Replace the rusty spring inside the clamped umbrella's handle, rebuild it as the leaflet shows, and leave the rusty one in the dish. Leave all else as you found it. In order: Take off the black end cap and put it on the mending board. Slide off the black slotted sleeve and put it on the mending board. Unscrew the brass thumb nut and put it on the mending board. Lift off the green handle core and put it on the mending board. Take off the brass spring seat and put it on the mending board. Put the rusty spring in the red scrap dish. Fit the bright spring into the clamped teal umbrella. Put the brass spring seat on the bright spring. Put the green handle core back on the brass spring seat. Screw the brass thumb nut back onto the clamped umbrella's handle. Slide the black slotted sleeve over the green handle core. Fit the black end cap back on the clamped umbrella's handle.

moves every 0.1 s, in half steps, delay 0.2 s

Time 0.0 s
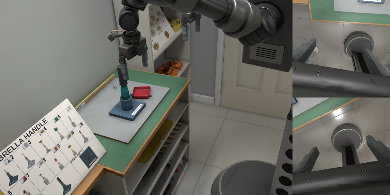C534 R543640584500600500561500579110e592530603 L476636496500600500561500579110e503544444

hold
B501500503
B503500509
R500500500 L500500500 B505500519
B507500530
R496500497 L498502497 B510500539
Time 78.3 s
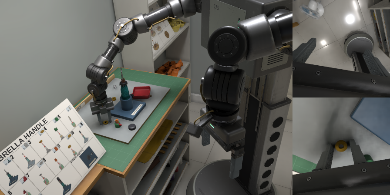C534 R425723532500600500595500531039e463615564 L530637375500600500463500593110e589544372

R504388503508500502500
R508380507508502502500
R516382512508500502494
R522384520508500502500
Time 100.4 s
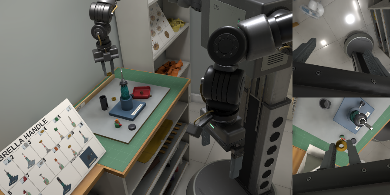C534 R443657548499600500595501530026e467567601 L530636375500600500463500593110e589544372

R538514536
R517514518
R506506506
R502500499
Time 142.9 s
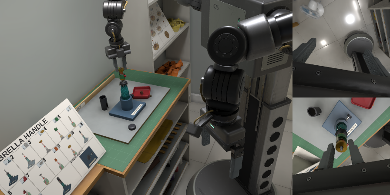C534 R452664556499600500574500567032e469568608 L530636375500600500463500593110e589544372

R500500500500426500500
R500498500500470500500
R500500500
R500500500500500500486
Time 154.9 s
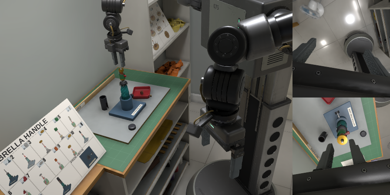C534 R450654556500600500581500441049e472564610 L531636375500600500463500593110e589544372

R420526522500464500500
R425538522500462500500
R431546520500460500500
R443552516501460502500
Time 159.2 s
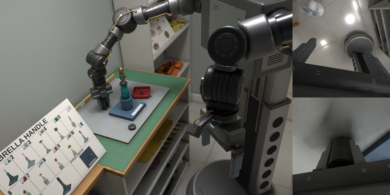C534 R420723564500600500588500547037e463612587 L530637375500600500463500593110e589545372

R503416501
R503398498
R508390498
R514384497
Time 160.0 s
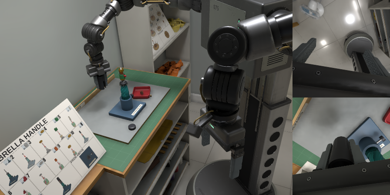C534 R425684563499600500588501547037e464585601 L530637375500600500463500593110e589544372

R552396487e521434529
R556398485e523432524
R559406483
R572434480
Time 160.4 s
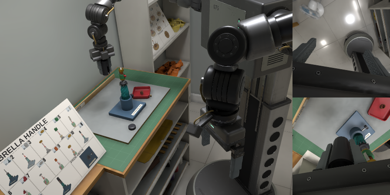C534 R435663560499600500588501547037e468571607 L530636375500600500463500593110e589544372

R581468477
R572498480
R549514486
R526514492
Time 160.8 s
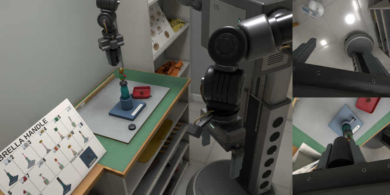C534 R449654556499600500588501547037e471566610 L531636375500600500463500593110e589544372

hold
hold
hold
R500504500
R500510500
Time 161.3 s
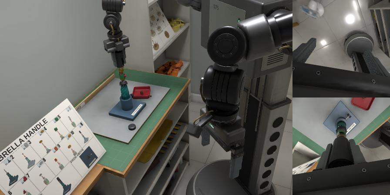C534 R452656556500600500588500547037e471567610 L530636375500600500463500593110e589544372

R498516501
R498518501
R500518500
R500518500
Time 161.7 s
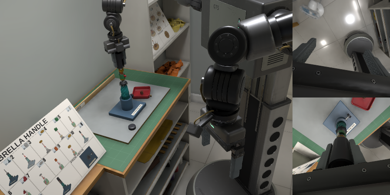C534 R452659556500600500588500547037e470569610 L530636375500600500463500593110e589544372

R498516501
R495514503
R495514503
R497514502
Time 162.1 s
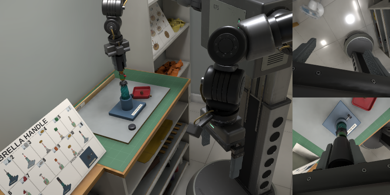C534 R452662556500600500588500547037e469571610 L531636375500600500463500593110e589544372

R497512502
hold
hold
hold
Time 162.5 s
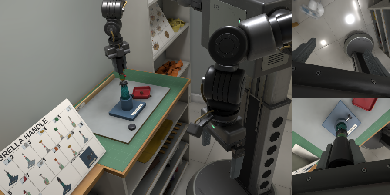C534 R452664556500600500588500547037e469572609 L531636375500600500463500593110e589544372

R500506500
R502510499
R503512498
R502510499
R503510501
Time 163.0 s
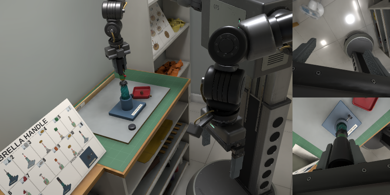C534 R452665556500600500588500547037e469573609 L531636375500600500463500593110e589544372

R501508502
R500508500
R500508500
R500506500
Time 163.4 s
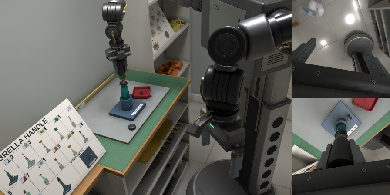C534 R452668556500600500588500547037e468574609 L531636375500600500463500593110e589544372

hold
hold
hold
hold
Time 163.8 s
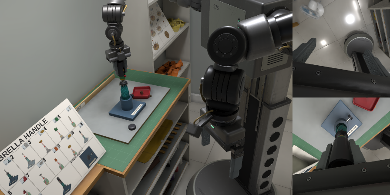C534 R452668556500600500588500547037e468575609 L531636375500600500463500593110e589544372

R498504501
R497508502
R497512502
R497514502
R497518502
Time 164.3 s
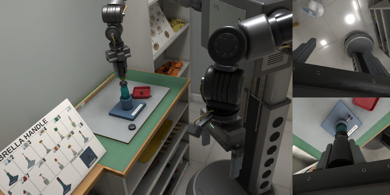C534 R452670556500600500588500547037e468576609 L531636375500600500463500593110e589544372

R497520502
R497520502
R497520502
R498520501
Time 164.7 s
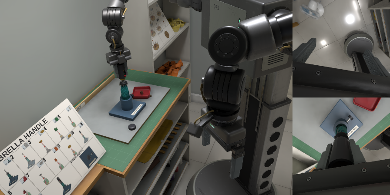C534 R452674556500600500588500547037e468578608 L531636375500600500463500593110e589544372

R498522501e496508493
R500520500e497502495
R500516500e497504495
R502510499
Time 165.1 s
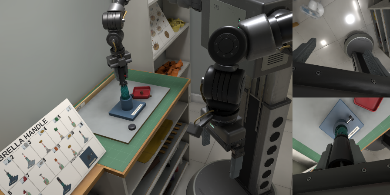C534 R452677556500600500588500547037e467579607 L531636375500600500463500593110e589544372

hold
hold
hold
R501500502500500500519
hold
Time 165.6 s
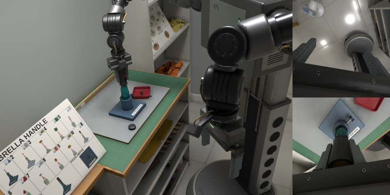C534 R452679556500600500588500547037e467580607 L530636375500600500463500593110e589544372

hold
hold
R500488500
R500468500
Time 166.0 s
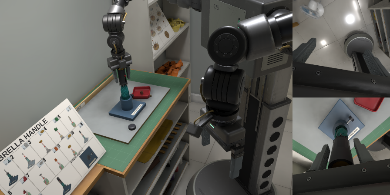C534 R452679556500600500588500547056e467580607 L530636375500600500463500593110e589544372

R499442498
R500422500
R500410500
R502406499
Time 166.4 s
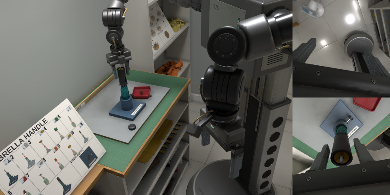C534 R452666556500600500588500547056e468575609 L530637375500600500463500593110e589544372

R504420479500502500497
R511448446500504500500e494460457
R515494420500504500500
R514542414500506500500
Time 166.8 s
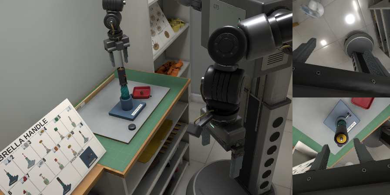C534 R454653549499600500589501546053e470565607 L531636376500600500463500593110e589544372

R514578423501508497500
R513594433499508498500
R511596439498506501500
R512598440498506501500
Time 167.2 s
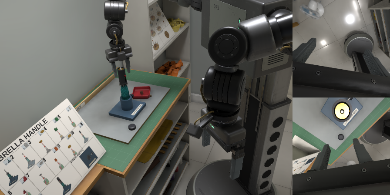C534 R456665536501600500591499542053e464572591 L530637375500600500463500593110e589544372

R513598442500508500500e483564429
R511600446500508500500
R508604452499506503500
R505608465499506503500
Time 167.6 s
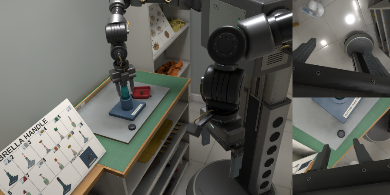C534 R459685524501600500593499537053e460586577 L531636375500600500463500593110e589544372

R506610478498508501500
R503610489498508501500
R502594495500506500500
R499574498500504500500
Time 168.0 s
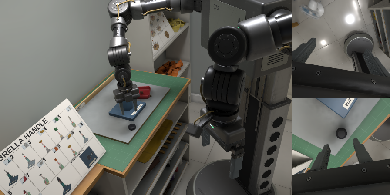C534 R460710518500600500595500532053e460602568 L530636375500600500463500593110e589544372

R499546498
R501522502
hold
hold
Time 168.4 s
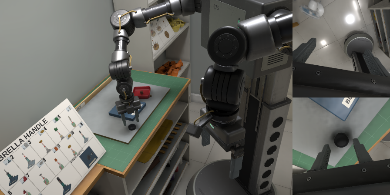C534 R460718518500600500595500531053e462610566 L530637375500600500463500593110e589544372

hold
R500516500
R500530500
R501536502
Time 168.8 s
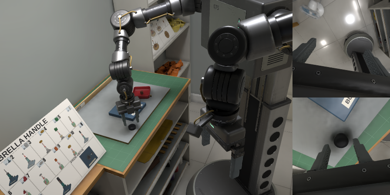C534 R460719518500600500595500531053e462611566 L531636375500600500463500593110e589544372

R500528500
R500516500
hold
R500500500
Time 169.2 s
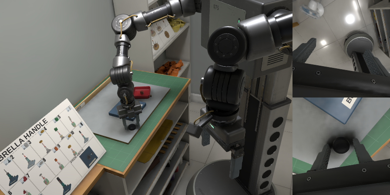C534 R460725518500600500595500531053e463615564 L530636375500600500463500593110e589544372

R500500500500500500472
hold
hold
hold
hold
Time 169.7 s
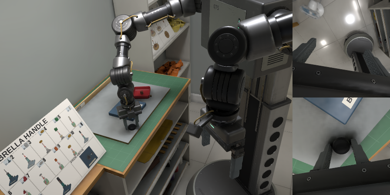C534 R460725518500600500595500531038e463615564 L531637375500600500463500593110e589544372

hold
R500480500
R500456500
R500430500e488444511
R503414501
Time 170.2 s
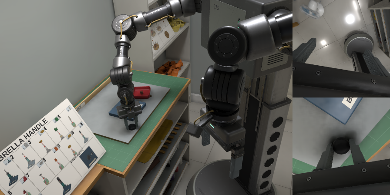C534 R459721518500600500595500531037e462612565 L530637375500600500463500593110e589544372

R500396504
R499386510
R496382521
R494384531
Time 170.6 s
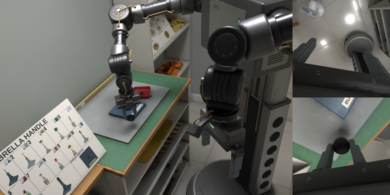C534 R460702519500600500595500531037e460598570 L531637375500600500463500593110e589544372

R493390545
R491394553
R488398560e515424572
R487400562e521426571
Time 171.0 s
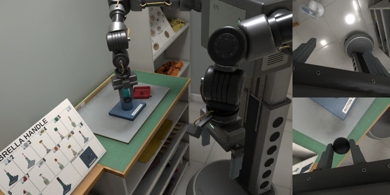C534 R458679527500600500595500531037e461582581 L531637375500600500463500593110e589544372

R489402566
R488406569e532432569
R485434580500500500500e535444570
R483470588e533470575
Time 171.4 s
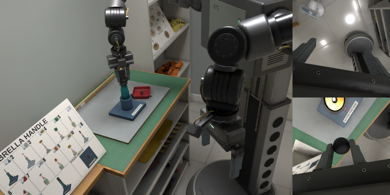C534 R456662538500600500595500531037e466568596 L530637375500600500463500593110e589544372

R486502577
R488514553
R493514525
R498506508
